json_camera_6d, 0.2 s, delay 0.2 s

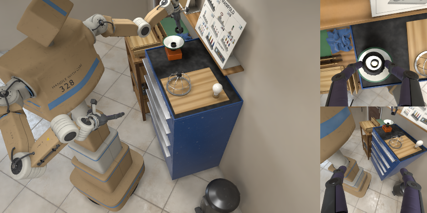R -240 28 1101, 16 -22 96, 99 9 -14, 126, tips 0 -74 146, 0 74 147. L 128 -525 1666, 22 56 80, 19 78 -60, 48, tips 0 32 146, 0 -32 146. Base. Camera 1227, -3 -61 -79
{"right": {"position": [-0.240, 0.028, 1.101], "rotation": [0.051, -0.972, -0.227, 0.986, 0.086, -0.144], "gripper": 0.126, "thumb": [0.000, -0.074, 0.146], "index": [0.000, 0.074, 0.147]}, "left": {"position": [0.128, -0.525, 1.666], "rotation": [0.956, -0.284, -0.070, 0.188, 0.778, -0.600], "gripper": 0.048, "thumb": [0.000, 0.032, 0.146], "index": [0.000, -0.032, 0.146]}, "base": [0.000, 0.000, 0.000]}

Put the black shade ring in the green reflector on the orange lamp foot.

{"right": {"position": [-0.240, 0.031, 1.100], "rotation": [0.051, -0.972, -0.229, 0.986, 0.086, -0.145], "gripper": 0.126, "thumb": [0.000, -0.074, 0.146], "index": [0.000, 0.074, 0.147]}, "left": {"position": [0.128, -0.523, 1.663], "rotation": [0.956, -0.284, -0.070, 0.188, 0.779, -0.598], "gripper": 0.033, "thumb": [0.000, 0.014, 0.141], "index": [0.000, -0.005, 0.138]}, "base": [-0.006, 0.007, 0.004]}
